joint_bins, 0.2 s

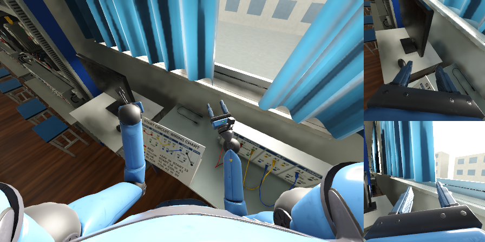R joints 6 -11 124 -116 18 -70, 565 -203 377, 95 18 25, 14 -97 20, 60. L joints -9 16 134 156 98 14, 574 225 382, 77 28 -57, 34 -94 0, 60. Torso joints 708. Base. Camera 105 -4 847, 61 -3 -79, -5 -100 0

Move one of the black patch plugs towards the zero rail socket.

129 131 115 102 148 151 162 128 128 128 128 128 128 162 128 128 128 128
